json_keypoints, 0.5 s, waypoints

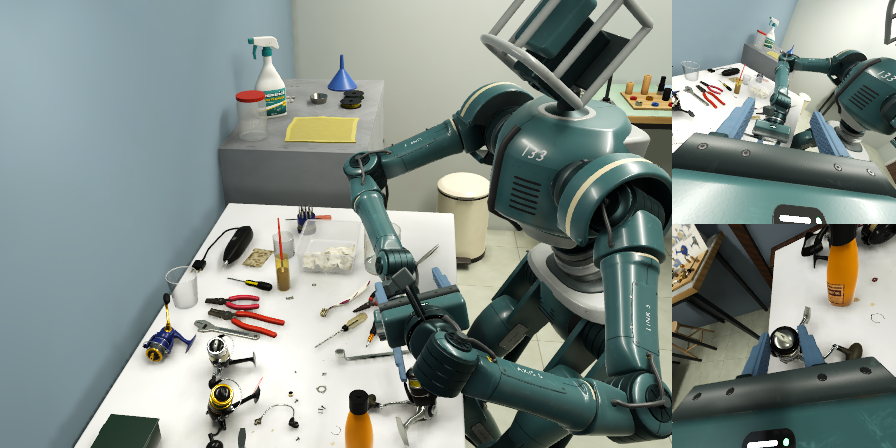R 379 200 849, 8 85 -52, 95 -22 -22, 37. L 419 249 1076, -13 -98 -13, -98 11 19, 78. Base. Camera 691 967 1609, -19 -85 -49, -97 23 -2
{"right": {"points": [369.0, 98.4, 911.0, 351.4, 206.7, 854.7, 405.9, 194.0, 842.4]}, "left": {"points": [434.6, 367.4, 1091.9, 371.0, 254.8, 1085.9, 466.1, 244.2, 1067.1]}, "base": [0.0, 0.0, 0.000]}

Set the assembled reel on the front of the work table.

{"right": {"points": [368.9, 98.9, 914.2, 368.6, 202.7, 853.1, 388.7, 198.0, 848.6]}, "left": {"points": [434.8, 367.7, 1091.4, 371.2, 255.0, 1085.7, 466.3, 244.5, 1066.9]}, "base": [0.1, 0.0, 0.000]}
